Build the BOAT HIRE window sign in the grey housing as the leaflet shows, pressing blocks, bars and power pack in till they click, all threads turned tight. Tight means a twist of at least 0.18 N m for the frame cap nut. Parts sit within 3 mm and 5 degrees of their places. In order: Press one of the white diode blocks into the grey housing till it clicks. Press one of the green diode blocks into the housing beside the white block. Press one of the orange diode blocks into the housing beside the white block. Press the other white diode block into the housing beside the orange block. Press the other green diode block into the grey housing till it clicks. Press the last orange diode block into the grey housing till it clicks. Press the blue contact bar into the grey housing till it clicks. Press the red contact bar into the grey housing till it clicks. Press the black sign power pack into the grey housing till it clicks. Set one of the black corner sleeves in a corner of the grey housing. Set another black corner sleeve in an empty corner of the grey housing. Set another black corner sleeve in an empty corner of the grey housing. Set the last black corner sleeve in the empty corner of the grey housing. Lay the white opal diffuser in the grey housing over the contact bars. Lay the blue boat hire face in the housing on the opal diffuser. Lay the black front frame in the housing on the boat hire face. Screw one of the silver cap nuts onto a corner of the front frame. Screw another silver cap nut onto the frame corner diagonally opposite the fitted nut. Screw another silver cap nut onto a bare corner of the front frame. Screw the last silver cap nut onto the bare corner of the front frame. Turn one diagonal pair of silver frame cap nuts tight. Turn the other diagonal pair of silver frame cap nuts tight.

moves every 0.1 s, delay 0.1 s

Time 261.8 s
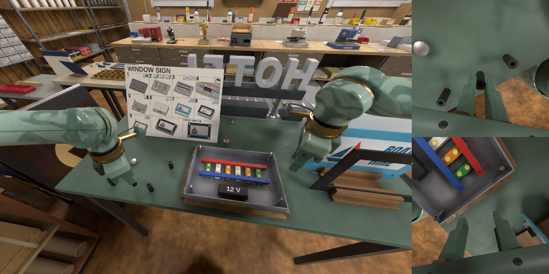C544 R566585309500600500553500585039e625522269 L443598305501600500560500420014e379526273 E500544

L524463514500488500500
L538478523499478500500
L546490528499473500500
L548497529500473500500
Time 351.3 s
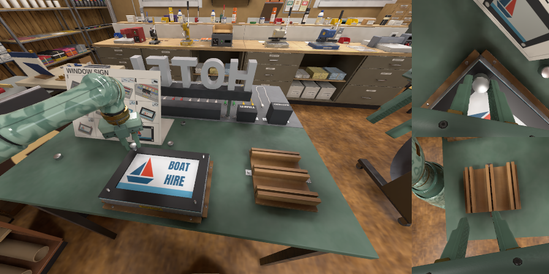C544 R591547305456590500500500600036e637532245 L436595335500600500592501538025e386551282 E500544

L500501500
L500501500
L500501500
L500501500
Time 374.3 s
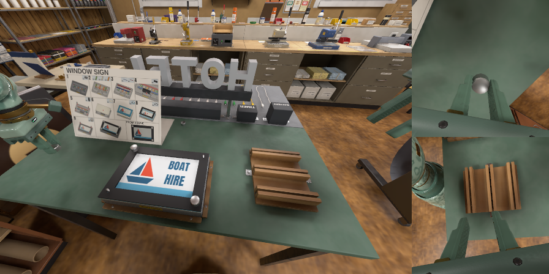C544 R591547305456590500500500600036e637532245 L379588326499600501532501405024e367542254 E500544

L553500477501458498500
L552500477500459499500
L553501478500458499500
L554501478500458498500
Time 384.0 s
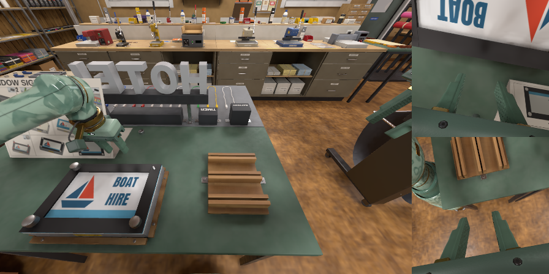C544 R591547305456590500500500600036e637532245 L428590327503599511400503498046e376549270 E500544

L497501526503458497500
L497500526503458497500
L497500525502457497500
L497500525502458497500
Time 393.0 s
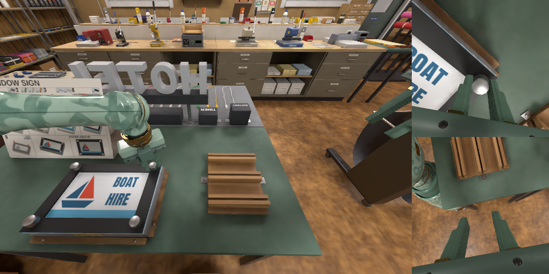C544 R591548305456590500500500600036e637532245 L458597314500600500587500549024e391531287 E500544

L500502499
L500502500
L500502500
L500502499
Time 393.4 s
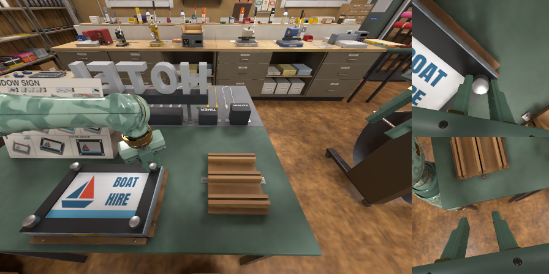C544 R591548305456590500500500600036e637532245 L458598315500600500587500549024e391531287 E500544

hold
L500503499499500500500
hold
L500502500
hold
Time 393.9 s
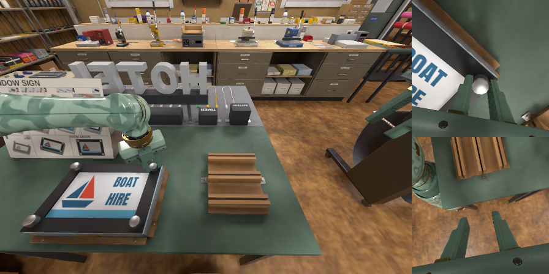C544 R591548305456590500500500600036e637532245 L458598315500600500587500549024e392531288 E500544

hold
hold
L500500500
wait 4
L500498500
L500497500500504500500
L500498500500524500500
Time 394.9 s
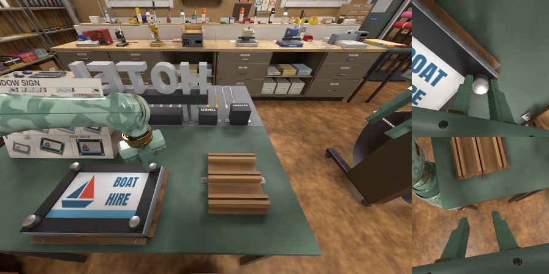C544 R591548305456590500500500600036e637532245 L458598314500600499587500549024e392531287 E500544

L500499500500546500500
L500499500500557500500
L500499500500559500500
L499499500500559500500
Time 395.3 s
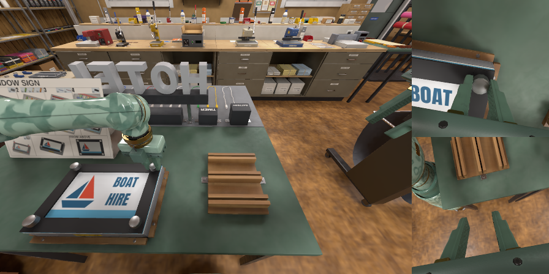C544 R591548305456590500500500600036e637532245 L458598314500600499598500483024e391535287 E500544

L499499500500558500500
L499499500500558500500
L499499500500558500500e500517500
L499500500500559500500
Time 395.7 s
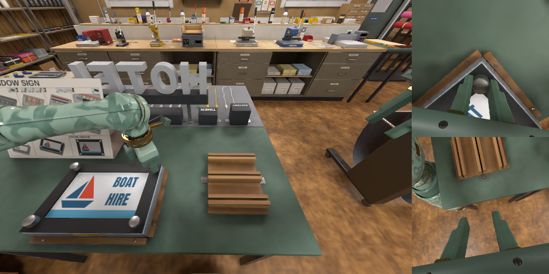C544 R591548305456590500500500600036e637532245 L458598314500600499550499413024e390541287 E500544

L499500500500559500500
L499500500500558500500
L499500500500559500500
L499500500500559500500
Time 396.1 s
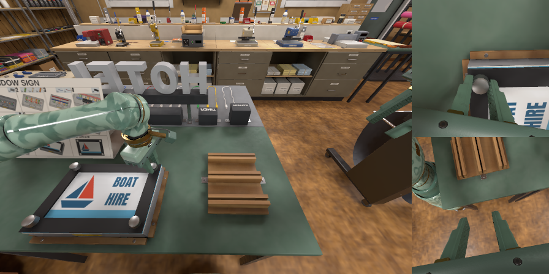C544 R591547305456590500500500600036e637532245 L458598314500600499464499407024e391547287 E500544

L499500500500558500500e503517499
L499500500500558500500
L499500500500558500500
L499500500500559501500
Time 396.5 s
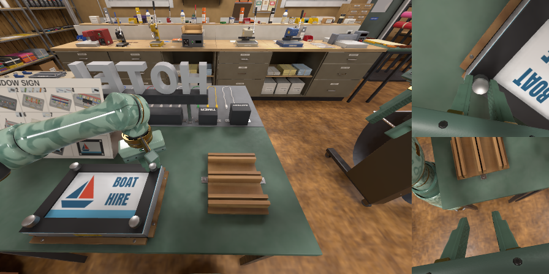C544 R591547305456590500500500600036e637532245 L459598314500600499405500469024e392554287 E500544

L498500500500559501500e504518498
L498500500500558500500
L498500500500558500500
L498500500500559501500
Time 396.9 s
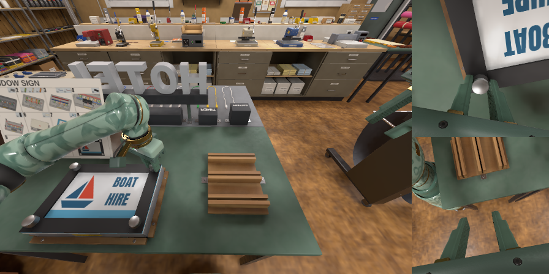C544 R591548305456590500500500600036e637532245 L458598314500600499415501553024e393561286 E500544

L498500500500559501500e503508499
L498500500500559500500e501504499
L498500500500555501514
L498500501500537501500
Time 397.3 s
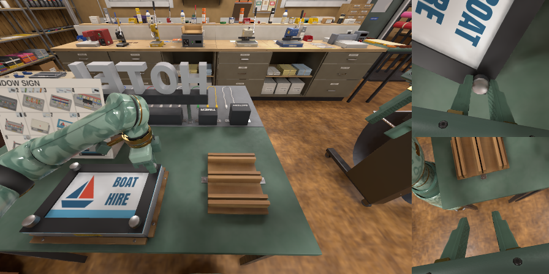C544 R591548305456590500500500600036e637532245 L459598314500600499487501599024e395566286 E500544

L499500500500518500500
L501500499500506500500
hold
L500500499500500500500
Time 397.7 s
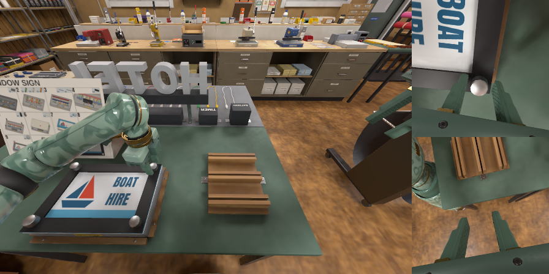C544 R591548305456590500500500600036e637532245 L458598315500600500513500599038e396568285 E500544

hold
hold
hold
L500490500
L500481500
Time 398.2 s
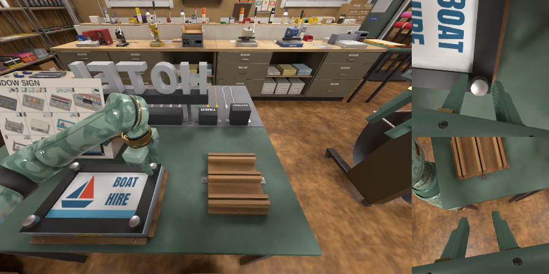C544 R591548305456590500500500600036e637532245 L458598315500600500513500599038e396568285 E500544

L500478499
L501480499
L500488500
L500495500
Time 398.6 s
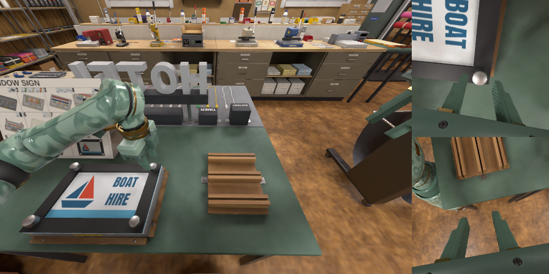C544 R591548305456590500500500600036e637532245 L458590314500600500513500599038e395560288 E500544

hold
hold
hold
B495506500
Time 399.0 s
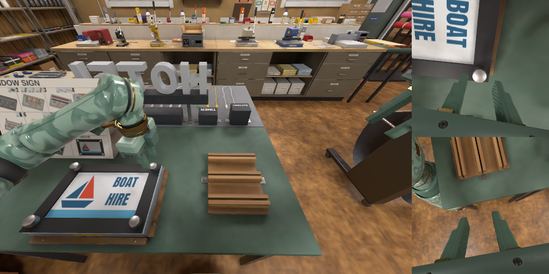C544 R591548305456590500500500600036e637532245 L458589315500600500513500599038e395559288 E500544

B487516499
B480525498
B475531498
B473533499
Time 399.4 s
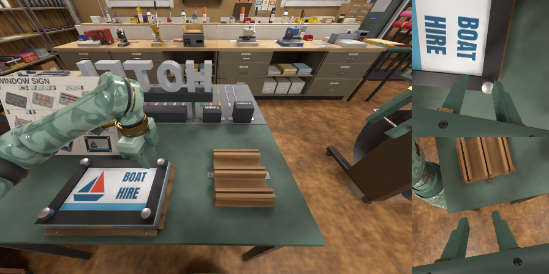C544 R591548305456590500500500600036e639532247 L458589315500600500513500599038e397559289 E500544

B475531499
L500500500 B480524498
B488515499
hold
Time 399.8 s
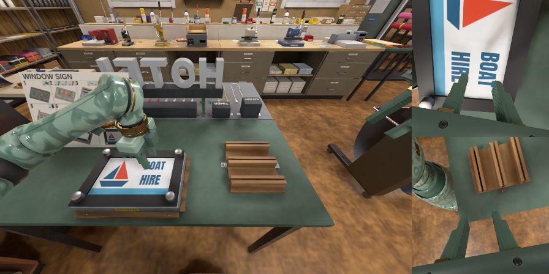C544 R591547305457590500500500600036e639532246 L459589315500600500513500599038e396559289 E500544

hold
hold
hold
hold
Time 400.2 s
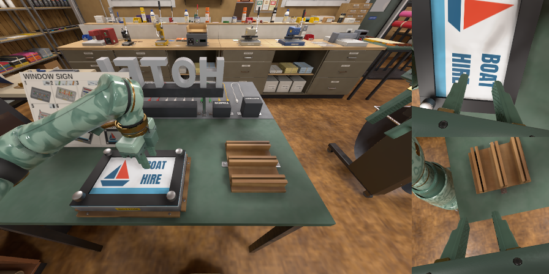C544 R591548305456590500500500600036e637532245 L458589315500600500513500599038e395559288 E500544

hold
hold
R486505497505489498507 L494500502500476500504
R471510495511478496500 L487500503500451500500
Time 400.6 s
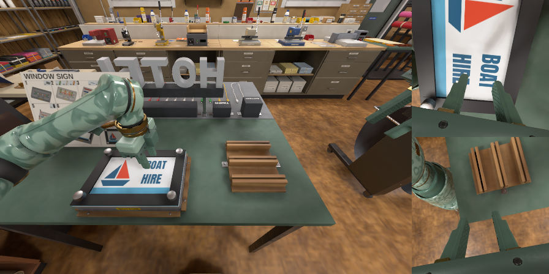C544 R590548305457590500498499600036e637532245 L458589315500600500509501600038e395559288 E500544

R458515493512473495500 L483500504501442499500
R451519492511473495500 L483500505501441499500
R448520492511473495500 L484500505501441500500
R447520492511472494500 L485500505500442500500e489487492
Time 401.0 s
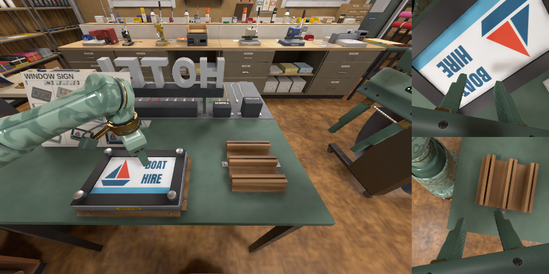C544 R572555302464593500459484590043e636531250 L451589317500600500429500571042e389552284 E500544

R447520491510472494500 L485500505500442499500e490489492
R447520491509472494500 L484500505501442500500e489488491
R447520491508472495500e473490543 L484500504501442500500
R446520492508472495500 L485499504500442500500
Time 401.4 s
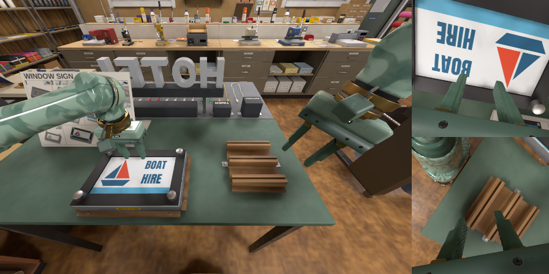C544 R549564298473596500424479562043e629529266 L444589319500600500400500490042e384546281 E500544

R446519491507471494500 L484500505500442500500
R446520491506471494500 L484500505501442500500
R446520492506471495500 L485500504501442500500
R446520492506471495500 L485500504501442499500
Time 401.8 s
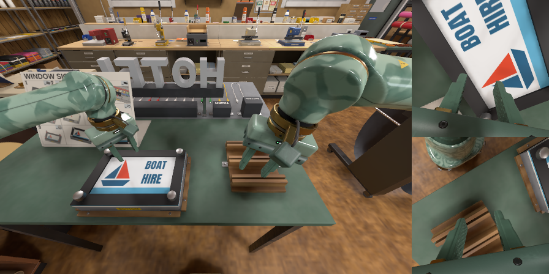C544 R526573294482598499404482522043e611525286 L438590322500600500444500417042e381541277 E500544

R446520491505471494500 L484500505501442499500
R446520491504471494500 L484500505500441500500
R446520492503471495500 L485500504500442500500
R448519492502471495500 L485500504500442500500
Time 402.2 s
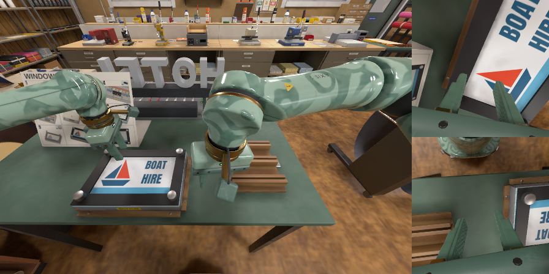C544 R503582291491600500403491478043e583523301 L431590324500600500529500404042e378537274 E500544

R451518492502470495500 L484500504500441500500
R457518493502470495500 L485500504501442500500
R467517495502471497500 L485500505501442500500
R477515497501473499500 L485500505501441500500
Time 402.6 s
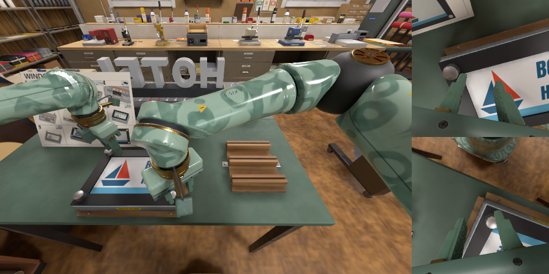C544 R483590288499600500422499438043e556523303 L424590326500600500592500461042e377534271 E500544

R488509499500483500500 L486501504500442500500
R497503500500494500500 L488501503500442499500
L489502503501442500500e499492497
L490503503501442500500e500491498
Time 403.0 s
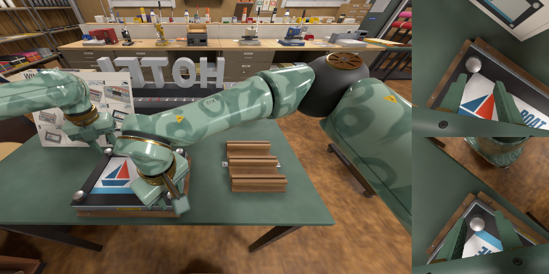C544 R479594287500600500437500423043e548524302 L418591328500600500588500547042e375532269 E500544

L490504503500441500500
L491505502500445500500
L495503501500466500500
hold
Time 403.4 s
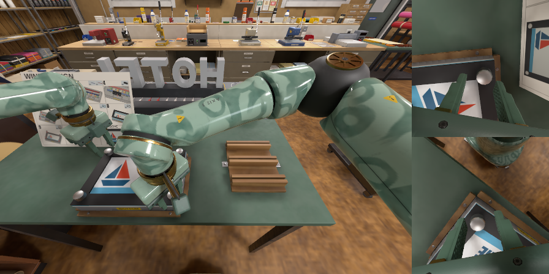C544 R479594287500600500436500423043e548524302 L414593330500600499526500597042e375529268 E500544

hold
hold
hold
R498504506501500500495 L499504502501500500496
R497508511501500500492 L498508504501500501492
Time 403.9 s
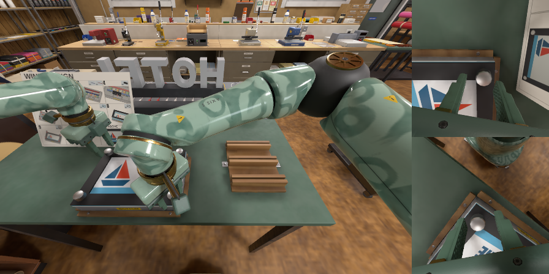C544 R479594287500600500436500423043e548524302 L414593330500600500522500597042e375529268 E500544

R498512508 L499511503
R499513502500500500484 L501512501500500500484
R500508499 L500507500
hold
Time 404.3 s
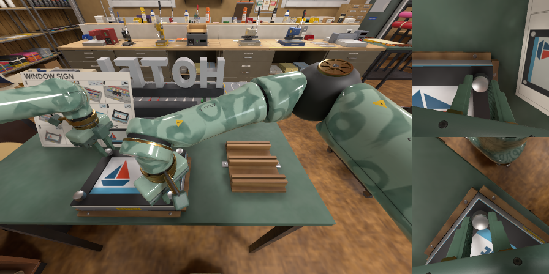C544 R477598291500600501436500423024e547526303 L413597331499600500522500597024e376530270 E500544

hold
R500505499499504499500 L500505500500504500500
R500505499499524500490e501510502 L500505500499524500490
R500504499500542500500e503514503 L500505500499542500500
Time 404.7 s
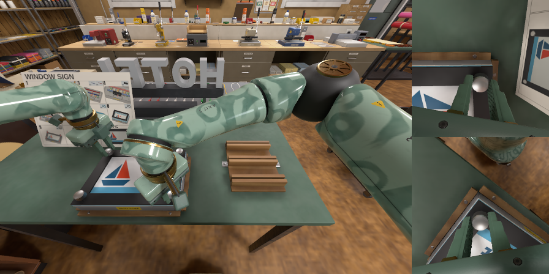C544 R477598291500600501435501424024e547526303 L413597332499600501525499597024e375531270 E500544

R500504499499539500500e501512502 L500505500499539500500
R501504499499528500500 L499505500499527500500
R501504500499521500500 L499505500500521500500
R501504500499520500500 L499505500500519500500
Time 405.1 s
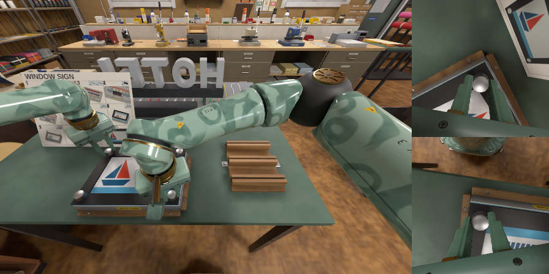C544 R477598291500600501406500467024e547530304 L413597332499600501569500572024e375533270 E500544

R501504500500520500500 L499505500499519500500
R501504500500522500500 L500505500499522500500
R501504500499535500500 L499505500499535500500
R501505500499550500500e502516502 L499505500499549501500
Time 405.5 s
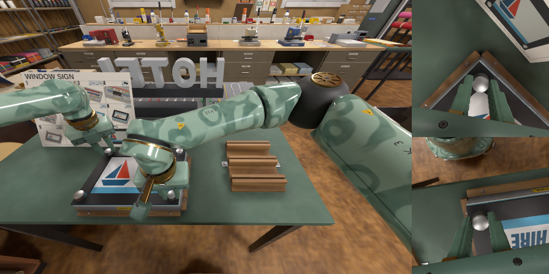C544 R477598291500600501400500497024e547531304 L413597332500600501587500548024e375534270 E500544

R501505500500557500500e502519502 L499505500499555501500
R501505500500558500500e501519501 L499505500499557501500
R502505500499558500500e503518501 L499505501499557501500
R502505499499555501500e503518501 L500505501499555501500
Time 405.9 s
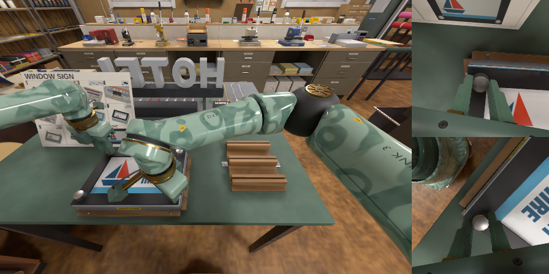C544 R477598291500600501427500569024e548537305 L413597331500600501596500473024e375537269 E500544

R500500501500495500500e500499500 L500500501500495500500
hold
hold
hold
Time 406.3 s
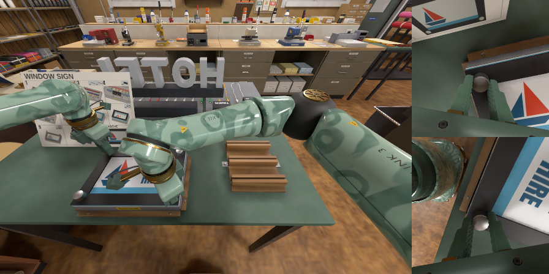C544 R477598291500600500440500580024e548538304 L413597331500600500590500457024e375537269 E500544

hold
R500500501500477500510 L500500500501477500510
R500500501500454499500 L500500500501453500500
R500500501501445499500 L500500500501444500500
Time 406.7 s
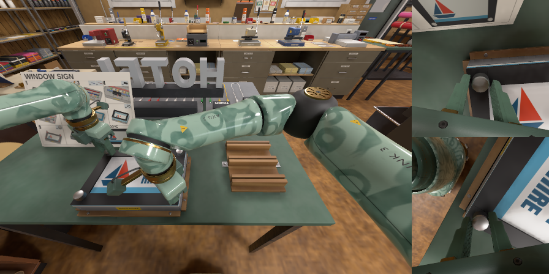C544 R477598291500600500423500564034e548537304 L413597331500600500598500480034e375537269 E500544

R500499499500448500484 L501500500501443499500
R501499499500465500500 L501499500501444499500
R500499500500483500500e500500500 L501500500500447500484
R500499500500494500500 L500500499500464500500
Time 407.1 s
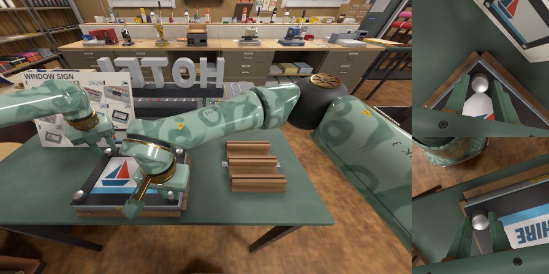C544 R477598291500600501400500507025e547532304 L413597331500600501580500560034e375534269 E500544

L500500499500483500500
R500499500500500500490 L500500499500494500500
hold
hold
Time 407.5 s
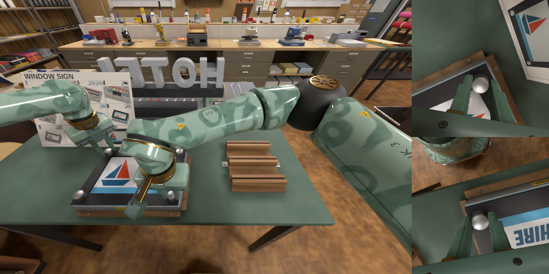C544 R477598291500600500400500504025e547532304 L413597331499600500563500578025e375533270 E500544

L500500499500500500490
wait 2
R500499500500524500500 L500500499500524500500e500500500
R500500500500548500500 L500500499500548500500
R500500500500556501500 L500500499499556500500
R500500500500557501500 L500500499499557500500
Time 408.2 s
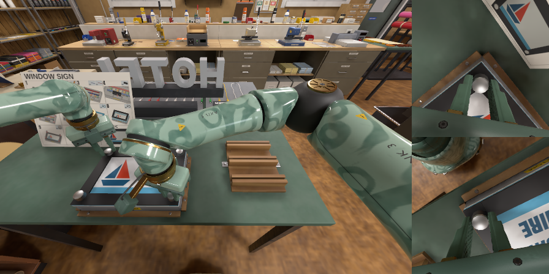C544 R477598291501600500407500538025e547534304 L413597331499600501585500552025e375534269 E500544

R500500500500557500500e501516501 L500500499499557500500
R500500500501557500500 L500500499499557500500
R499500500501557501500 L500499499499557501500
R499500500500557501500e501518499 L500499499500557501500
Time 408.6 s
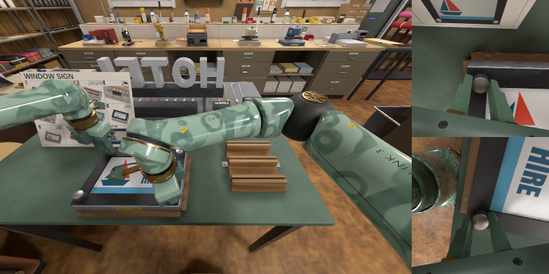C544 R477598291501600500467500595025e548540304 L413597331500600500595500469025e375537269 E500544

R499500500500557501500 L500499499500556500500
R499500500501557501500 L499499499499557500500
R500500500501557500500e499519498 L499499499499557501500
R500500500500557500500 L499499499499557501500
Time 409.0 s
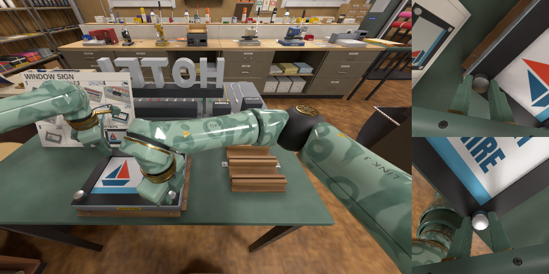C544 R477598291501600500550500587025e548547304 L413597331501600500539500408025e374540269 E500544

R500500500500557500500 L499499499499557501500
R500500500500557500500e500509499 L499499499499557501500
R500500500501557500500e500503500 L499499499499556501500
R500500500501557500500e501500500 L499499499499556501500
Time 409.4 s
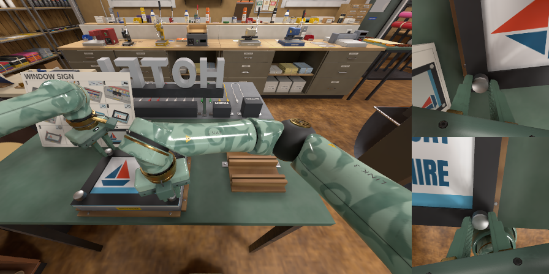C544 R477598290500600499598500519025e547554303 L413597331501600500456501410025e374543269 E500544

R500500500500557500500e501499500 L499499499499557501500
R500500500500557500500e501501500 L499499499499557501500
R500500500500556500500e501502500 L498499499499557502500
R500500500501557500500e501501500 L498499499499557502500
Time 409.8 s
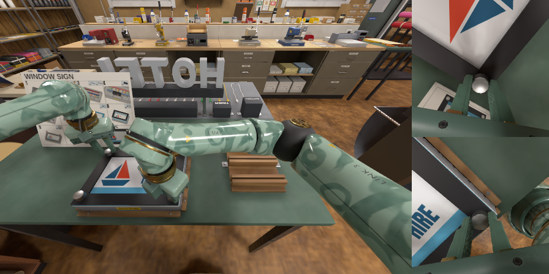C544 R477598290500600500578500438025e548554303 L414597331501600500404501474025e375546269 E500544

R500500500501557500500 L498499499499557502500
R501500500500557500500 L498499500499557501500
R501500500500557500500 L498499500499557501500e501504501
R501500500500553500510 L498499500500553501510
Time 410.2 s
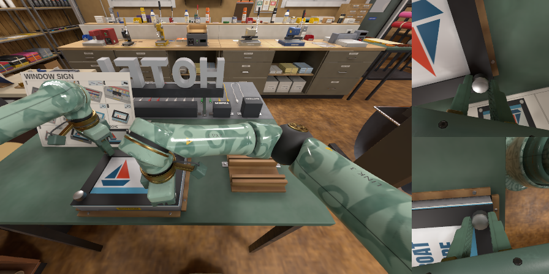C544 R477598291500600500505500400025e547557302 L414597331501600500417501556025e375549269 E500544

R500500500500536500500 L498499500500536501509
R500500499500518500500 L499499499500518501500
R501500499500506500500
hold
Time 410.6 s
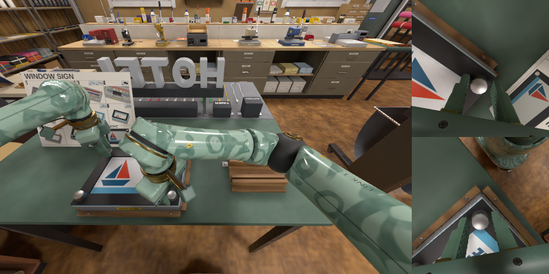C544 R477598291500600500451500413035e546562301 L413597331500600500460500591034e375551269 E500544

L501500500500500500500
hold
hold
hold
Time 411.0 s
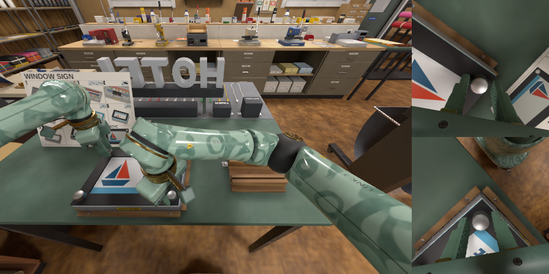C544 R477598291500600500450500413035e546562301 L413597331500600500461500592034e375551269 E500544

R500500499500476500500 L500499499500476500500
R500500499500451500500e502488503 L500499499500451500500
R500499500500442500500 L500499500501442500500
R500499500500442500500e503476506 L500500500501442500500
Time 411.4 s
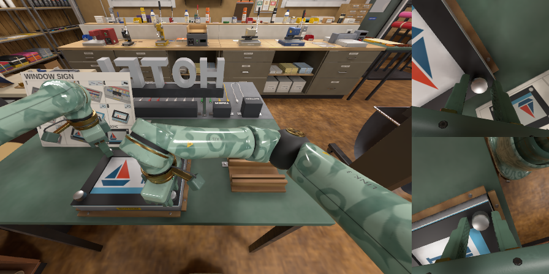C544 R477599291500600500494500400035e547560302 L413598331499600499423500564034e375550269 E500544

R500499500500442500500 L500500499501442500500
R500499499500442500500 L501499499501441499500
R500499499500442500500 L501499499501441500500
R500499499500442500500 L500499499501442500500
